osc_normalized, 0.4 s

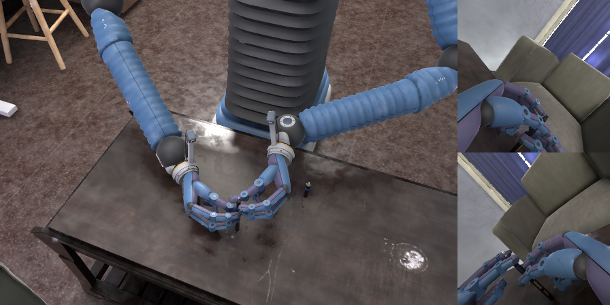R 792 118 77, 3 100 -4, 100 -3 0, 7, tips 15 31 144, 24 53 143, 6 53 142, -9 36 57. L 791 127 118, 82 -56 -10, -57 -82 0, 16, tips 15 -26 144, 24 -57 142, 7 -57 142, -9 -32 70. Camera 1203 262 807, -59 -23 -77, -37 93 0

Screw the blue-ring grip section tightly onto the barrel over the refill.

[0.000, 0.001, 0.000, 0.000, 0.000, 0.000, 1.00, 0.000, 0.000, 0.000, 0.000, 0.000, 0.000, 0.000, 0.000, 0.000, 0.000, 0.000, 0.000, -0.011, -0.008, -0.003, 0.018, -0.024, 0.567, 0.73, 0.000, 0.000, 0.000, 0.000, 0.000, 0.000, 0.000, 0.000, 0.000, 0.000, 0.000, 0.000]
